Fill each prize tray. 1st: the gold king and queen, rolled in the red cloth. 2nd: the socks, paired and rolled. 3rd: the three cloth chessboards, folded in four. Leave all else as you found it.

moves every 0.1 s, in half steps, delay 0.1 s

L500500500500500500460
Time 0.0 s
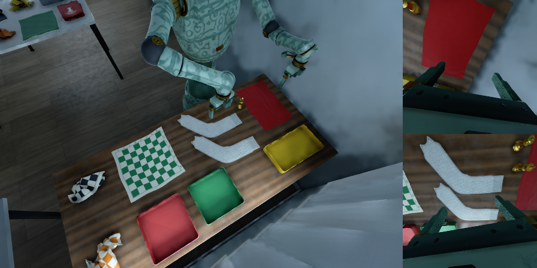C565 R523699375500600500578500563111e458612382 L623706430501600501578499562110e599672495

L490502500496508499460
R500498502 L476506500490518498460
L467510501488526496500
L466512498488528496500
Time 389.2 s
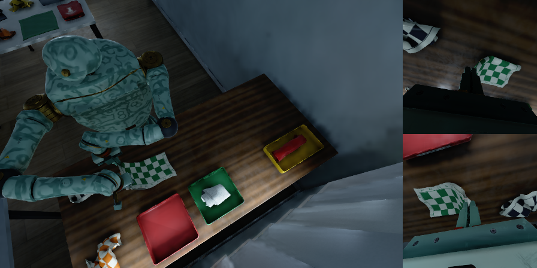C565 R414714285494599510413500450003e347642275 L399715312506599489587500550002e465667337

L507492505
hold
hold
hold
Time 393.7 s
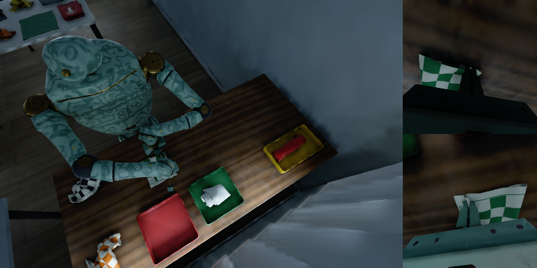C565 R456746305494599511413500450003e391667294 L440747333506599489587500550002e500694373

R507498507500500500540 L508500503500500500540
R513498518500500500524 L516498501500500500531
R513498520 L516498499
R506500515 L512502498
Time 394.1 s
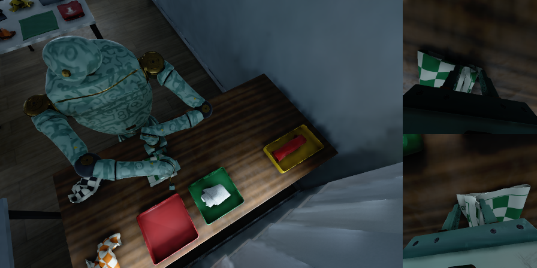C565 R458746307494599511413500450045e393668296 L442747333506599489587500550044e502694375

R501508506 L507508497
R499514504 L502514498
R500514502 L500514500
R500510500 L500512502
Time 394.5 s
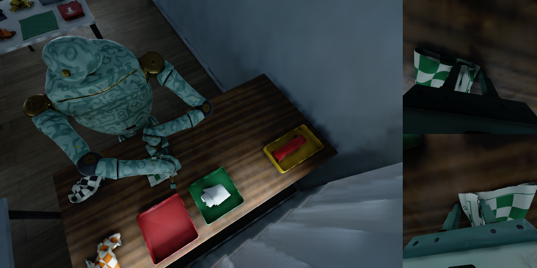C565 R458748308494599511413500450045e393669297 L443749333506599489587500550044e502695376

R500506500
hold
hold
hold
R500506500 L498506500
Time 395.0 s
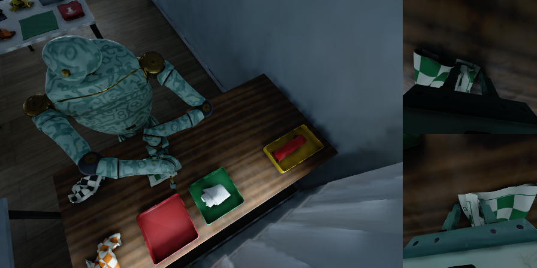C565 R458749308494599510413500450045e394669297 L443750333506599489587501550044e502695377

R500510500 L498508500
L500508502
hold
hold
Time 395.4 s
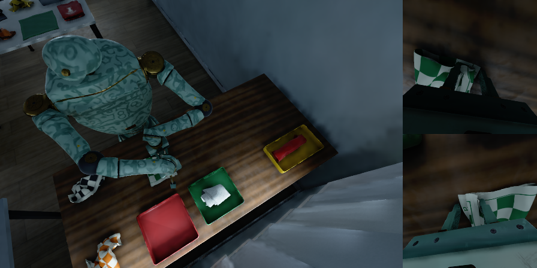C565 R458749308493599510413499450045e394669298 L443750333506599488587501550044e502696377

hold
R500502500 L500502502
R500496500 L500496502
R504496503 L504496503
R507496505 L507496505
R509494508 L509494506
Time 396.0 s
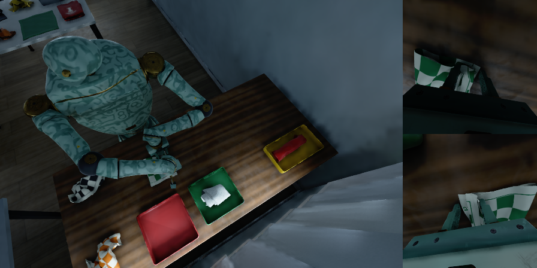C565 R459748309494599510413500450045e394669298 L444750333506599489587500550044e502695377

R507492505 L507490505
R506490503 L505490505
R507490505 L507492505
R511492508 L511492506
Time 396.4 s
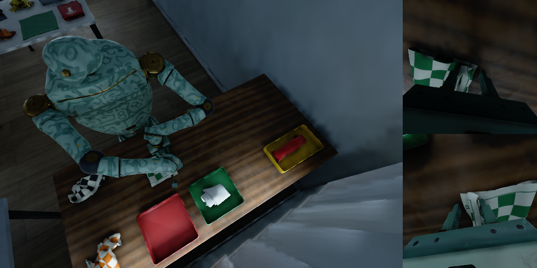C565 R460747309494599511413500450045e395669298 L445748334506599489587500550044e503694378

R513492508 L513492508
R513496508 L515496509
R514498511 L514500511
R516502511 L514502511
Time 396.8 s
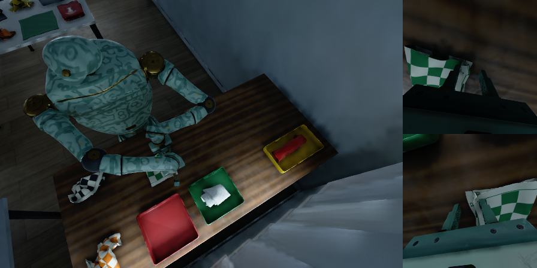C565 R463746311494599511413500450045e398669302 L448747336506599489587500550044e506692381

R515506509 L514504511
R513508508 L515508509e504508523
R511510508 L511510506
L505506505
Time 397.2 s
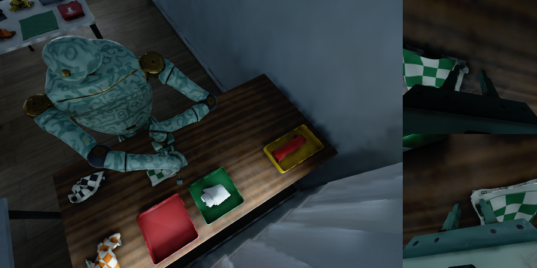C565 R467747313494599511413500450045e401670306 L452748337506599489587500550044e507693385

R502502502 L502502502
hold
hold
R496500497 L496500499
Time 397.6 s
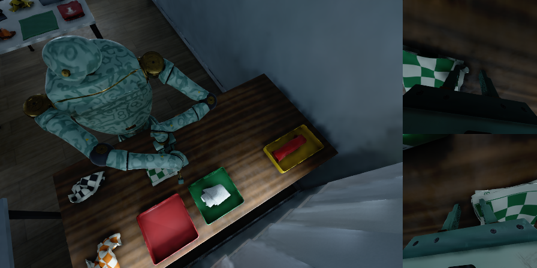C565 R467748314494599511413500450045e401671307 L452749338506599489587500550044e507693386

R491502494 L490502496
R485500491 L485502491
R483498491 L484500489
R481498491 L481498491
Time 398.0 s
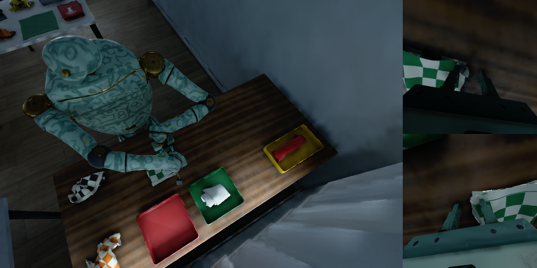C565 R465748312494599511413500450045e400670305 L450749337506599489587500550044e506694384

R481500491 L481498491
R483500491 L483498491
R487500494 L487500494
R492498497 L492500497
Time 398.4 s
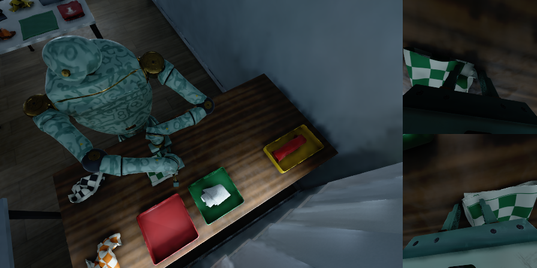C565 R461748310494599511413500450045e396669300 L446749334506599489587500550044e503695379

hold
hold
R500500502
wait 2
R496502499 L496500499
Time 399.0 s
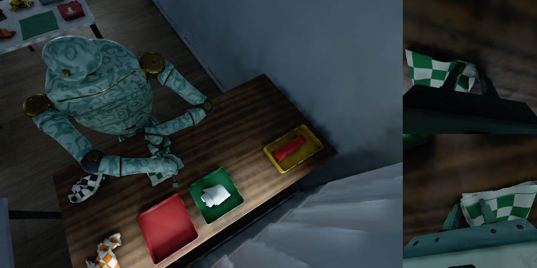C565 R461748310494599511413500450045e396669299 L446749334506599489587500550044e503695379

R492504497 L492504497
R494506497 L494508497
R498508500 L498508500
L500506502
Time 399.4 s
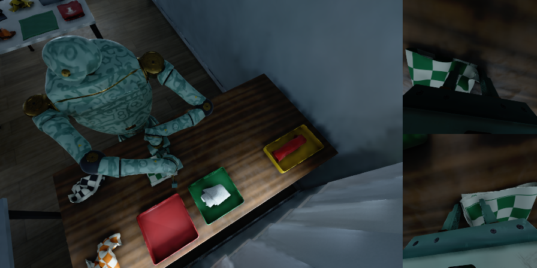C565 R460749309494599511413500450045e395670299 L445750334506599489587500550044e503695378

hold
hold
R500506502500500500460 L500506502502500500460
R500506500500500500460 L500506502502500500460
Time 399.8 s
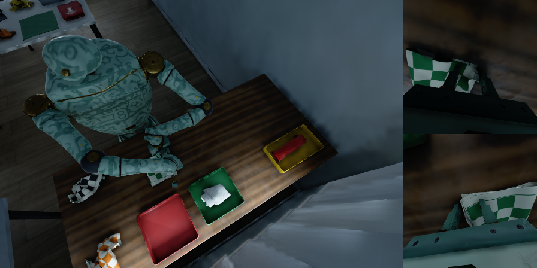C565 R460749309494599510413499450031e396670299 L445750334506599489587501550036e503696379

R500506502500500498490 L500506500500500498463
R500506500502500498495
R498506500502500500490
R500506500500500500495
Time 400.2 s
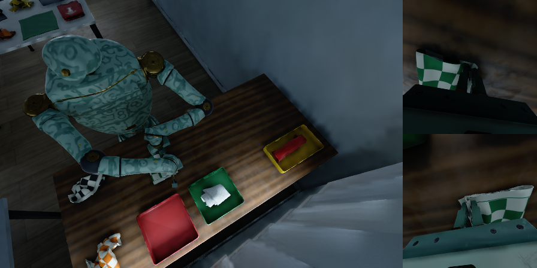C565 R460749309494599511413500450010e395670299 L445750334506599488587501550010e502696378

R500506500500500500495
hold
hold
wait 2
R500496502500500500490 L502498502
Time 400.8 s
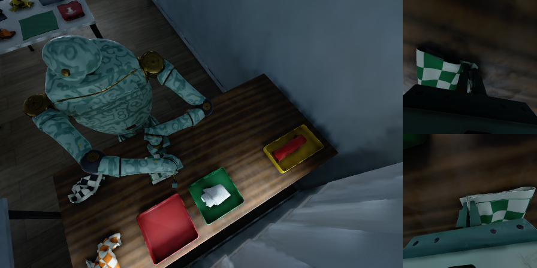C565 R460749309494599510413500450004e395670299 L445750334506599488587500550010e502696378

R498488500 L502490502
R494480497 L498482500
R490474496 L490476498
R487474494 L486476498
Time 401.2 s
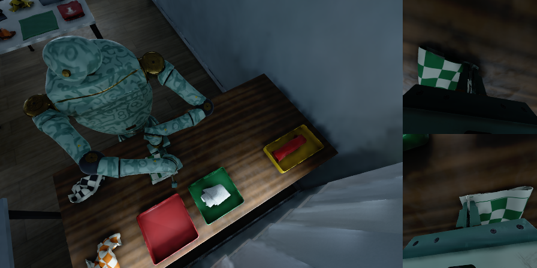C565 R460747309494599510413500450004e395668298 L445748334506599489587500550010e503694377

R487478494 L488478496
R492486497 L492486499
hold
hold
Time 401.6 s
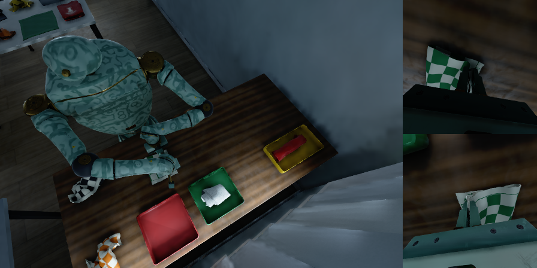C565 R457742308494599510413500450004e392665295 L443744333507599489587500550010e502691374

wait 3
R500500500
hold
hold
R485486491 L487486494
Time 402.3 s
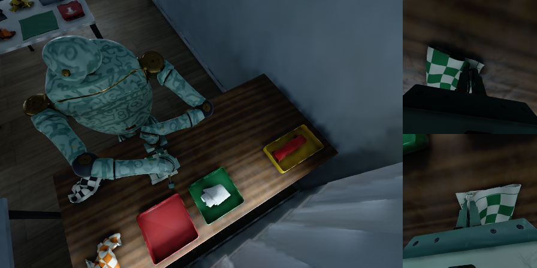C565 R458742308494599510413500450004e392665295 L442744333506599489587500550010e502691374

R472472485 L472472487
R467466480 L465466482
R465468482 L466468484502500500500
R465470480 L466470484e476482460
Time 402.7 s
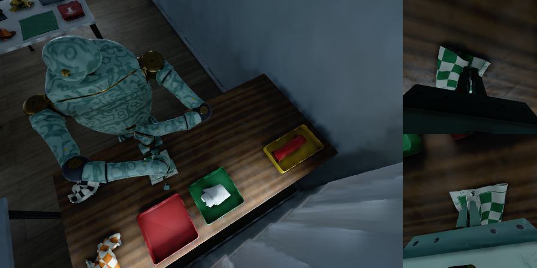C565 R451736304494599510413500450004e386660289 L436738329506599489587500550010e498687365

R461472479 L463472482e472484459
R459474477 L459474481e469482458
R457474477 L457474481e466480460
R457476477 L459476479
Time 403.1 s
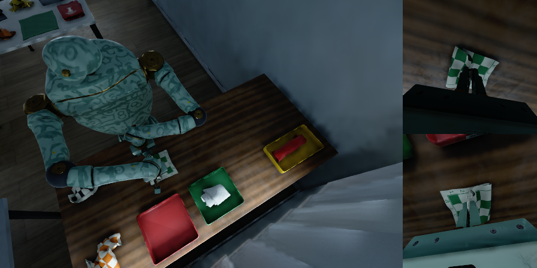C565 R444731300494599510413500450004e379656284 L429733326506599490587500550010e494684358

R455478476 L457478479
R452482472 L455482476
R454486472 L457486477
R470492483 L472492487
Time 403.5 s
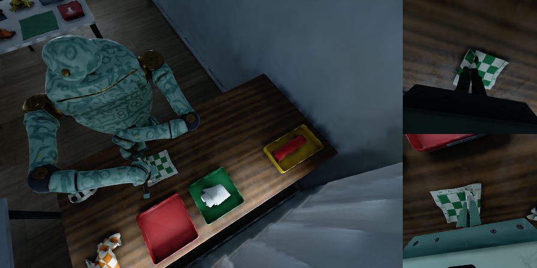C565 R433727294494599510413500450004e367651278 L418728320507599490587499550010e483678348

hold
L500498502
hold
hold
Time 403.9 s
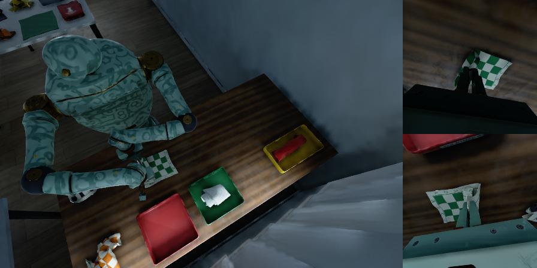C565 R432727293494599510413500450004e366651278 L417728319506599489587500550010e482678347

R479500490503500494500 L481500493503500494500e473498481
R461500481506500491500 L462500484506500491500
R449498475508500487500 L451498478506500489500
R451498476506500487500 L451500480506500489500
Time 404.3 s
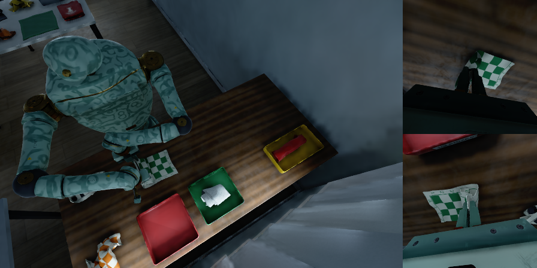C565 R425727290500599514414507450004e356652275 L411728316512599493586493550010e474676342

R457506479506500489500 L456508483506500487500
R459514481506500489500 L460514483506500487500
R459520479506500487500 L460518483506500489500e434504485
R459520481506500487500 L460520485506500491500e435510489
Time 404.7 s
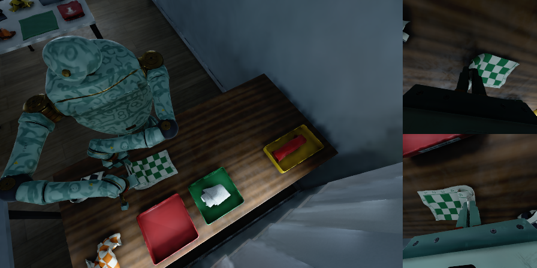C565 R416729285508598519415517451004e341655273 L402730312521598498585483549010e459674336

R464522484506500489500 L464524488506500491500e441512492
R470528487506500491500 L469528489506500491500e444514495
R472530485506500491500 L473530489506500491500e447516499
R474528487503500492500 L475528492503500492500
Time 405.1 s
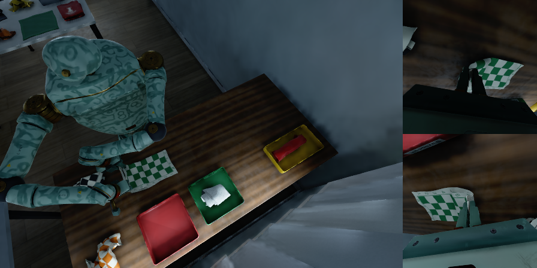C565 R409734283515596523416524451004e333659273 L396735309527596502584476549010e449676335

R485518493 L482518497
R496506497500500498500
hold
L500500502502500500500
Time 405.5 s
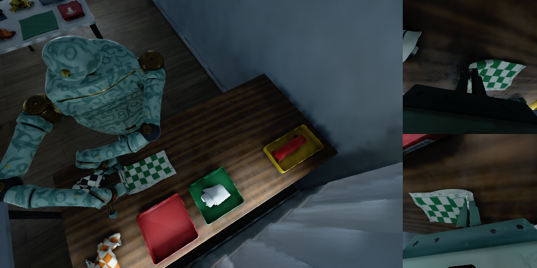C565 R407738281517595524417527452004e329662273 L393739308530595502583473548010e443678336

hold
hold
hold
R513484506495500505500 L511486508497500506500
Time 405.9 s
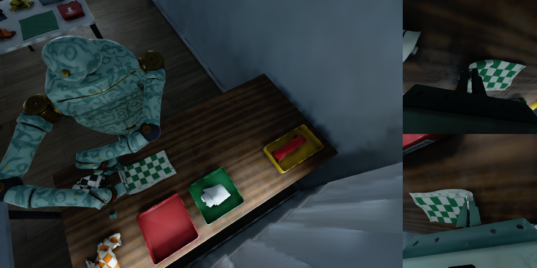C565 R407738281517595524417527452004e328662273 L393739308530595503583473548010e443678336

R524470512492500509500 L522472514494500509500
R532464516492500513500 L528466517494500513500
R532466517494500513500 L527468519494500513500
R535470518491500515500e565466501 L529472519494498513500
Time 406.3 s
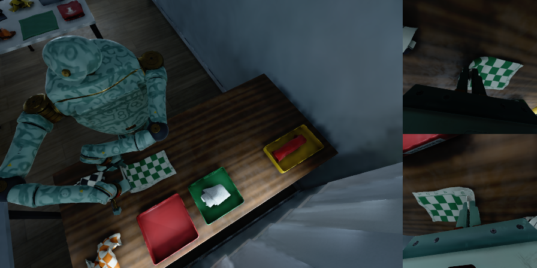C565 R412732284509598520415518451004e337656272 L398732311521598498585483549010e455675336

R541474519489500516500e574464506 L535476520491498515500
R545478522489500518500 L541480521491500519500e577516527
R547482524489500518500 L541484523491500519500e578524533
R547490524486498520500 L541492523489500518500e576530541
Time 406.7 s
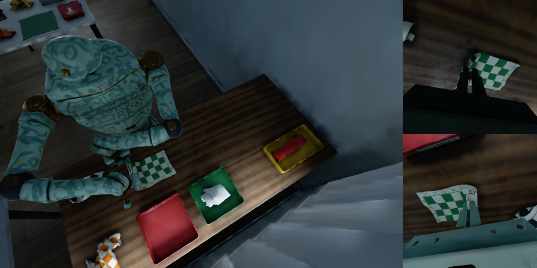C565 R421727289496599513413503450004e354650274 L407728315508599490586498550010e471677341

R547494522486498520500 L543498523488500520500e577538551
R547502522486500520500 L542504525488500520500e573546559
R547508522486500520500 L543510523489500518500e566548566
R545512520487500518500 L541514521491500517500e557548570
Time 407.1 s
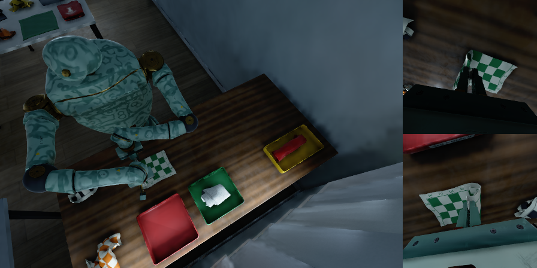C565 R431728293481598504415485450004e374649282 L416728320494598481586515550010e487686354

R541516521489500516500 L539518521491500517500
R537522518489500514500 L537524520491500515500
R536526516490500512500 L534528518491500515500
R534528516492498513500 L532530517494500513500
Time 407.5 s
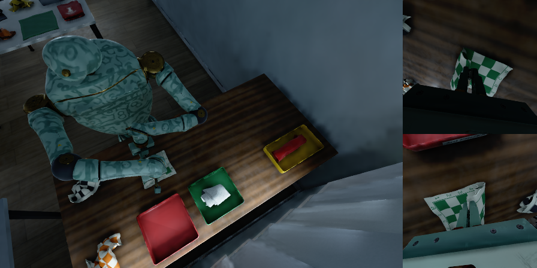C565 R439732298470595497417472452004e389652292 L424733324482595475583528548010e497696370

R530530515492498511500 L528532517494500511500
R526532513492500509500 L526534515494502511500
R524534512492500509500e537546547 L522536512494502509500
R522536512495500507500e531556544 L520538512495500507500
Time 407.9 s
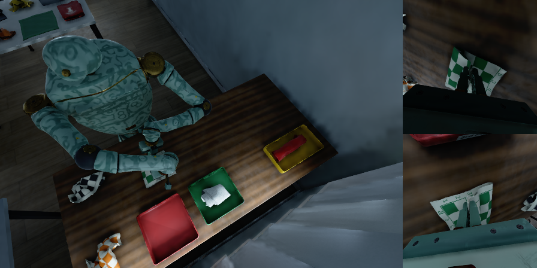C565 R445739301462592493420463453004e400661303 L430740327474592471581537546010e501702385

R519534509495500507500e527552545 L517536509497500508500
R512520504495498503500e517532529 L509524506
L504510503500500502500
hold
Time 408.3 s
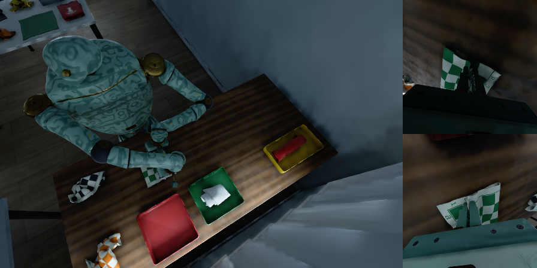C565 R448744302459591490421459454004e403668309 L433745328471591469579541546010e502704392

R498500500
L498502502
R507504505e503522509 L500506502
R515508509e503552521 L504510503
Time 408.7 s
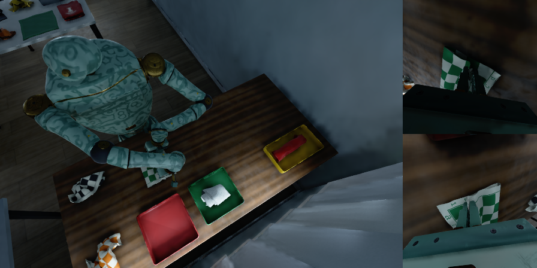C565 R449744302459591490421460454004e403669309 L433745328471591469579541546010e502705393

R511510508e501556518 L503510505
Re499530508
R500502498498500500500
hold
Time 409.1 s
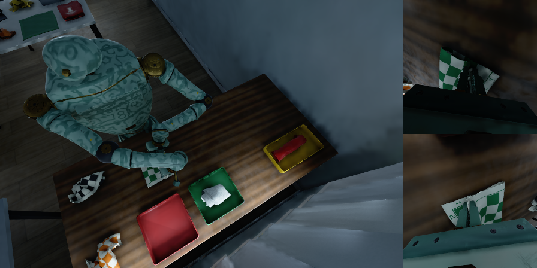C565 R450746303459591490421460454004e403677312 L433747329471591469579541546010e502705394

R500498500
hold
R500498500500500500521 L498500502500500500514
hold
hold
